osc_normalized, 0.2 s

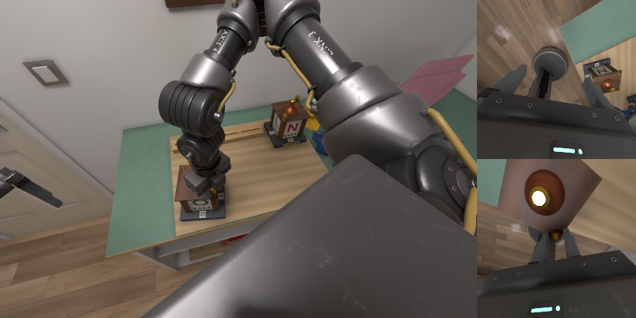R 355 -131 172, 0 1 -100, 20 -98 -1, 27. L 375 185 361, -1 0 -100, 46 -89 0, 110. Base. Head -36 53. Camera 110 -44 660, 48 -35 -80, -59 -81 0

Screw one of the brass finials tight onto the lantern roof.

[-0.004, 0.002, 0.004, 0.001, 0.001, 0.007, 1.00, 0.000, 0.000, 0.000, 0.000, 0.000, 0.000, -1.00, 0.000, 0.000, 0.000, 0.000, 0.000]
